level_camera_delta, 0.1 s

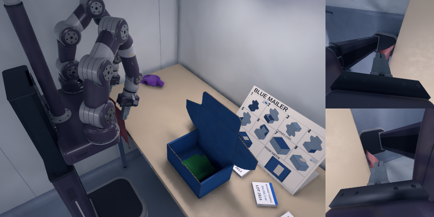R -215 799 865, -31 93 -20, -79 -37 -49, 2. L -336 799 1056, -32 93 -20, 79 38 48, 2. Base. Camera 951, -2 66 75, 100 3 0

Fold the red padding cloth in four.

R510535506499501503498 L510534505499500502498
